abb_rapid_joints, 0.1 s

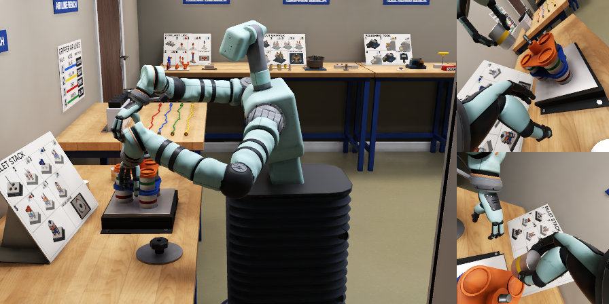R joints 108 12 -56 76 91 -101 83, 504 190 279, 0 0 -100, 83 55 0, 33, tips 13 17 104, 18 62 105, 3 63 105. L joints 30 74 -2 108 124 -91 -2, 479 334 161, 0 0 -100, -55 84 0, 58, tips 12 -4 105, 18 -74 105, 3 -74 105. Torso joints 177. Base. Camera 225 1801 707, -2 -96 -28, -100 2 0
T_ROB_R: MoveAbsJ [108.5,11.5,-56.0,76.4,91.4,-101.4,82.7], vmax, fine, tool0;
T_ROB_R: g_MoveTo 33.3;
T_ROB_R: Set_thumb [12.9,16.6,104.1];
T_ROB_R: Set_index [18.4,62.2,105.0];
T_ROB_R: Set_middle [3.3,62.8,104.8];
T_ROB_L: MoveAbsJ [29.7,74.2,-1.8,107.5,124.4,-90.7,-2.2], vmax, fine, tool0;
T_ROB_L: g_MoveTo 57.7;
T_ROB_L: Set_thumb [12.4,-4.1,104.6];
T_ROB_L: Set_index [17.8,-74.4,105.3];
T_ROB_L: Set_middle [3.4,-74.4,105.4];
Set_torso [176.8];
Set_base [0.0,0.0,0.0];

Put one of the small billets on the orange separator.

T_ROB_R: MoveAbsJ [109.0,10.7,-58.1,82.4,92.3,-103.5,90.9], vmax, fine, tool0;
T_ROB_R: g_MoveTo 18.3;
T_ROB_R: Set_thumb [14.0,30.4,101.1];
T_ROB_R: Set_index [17.7,52.6,103.0];
T_ROB_R: Set_middle [3.4,58.5,103.7];
T_ROB_L: MoveAbsJ [29.9,74.2,-1.9,107.5,124.4,-90.7,-2.2], vmax, fine, tool0;
T_ROB_L: g_MoveTo 57.9;
T_ROB_L: Set_thumb [12.5,-3.8,104.6];
T_ROB_L: Set_index [17.8,-74.8,105.2];
T_ROB_L: Set_middle [3.4,-74.6,105.4];
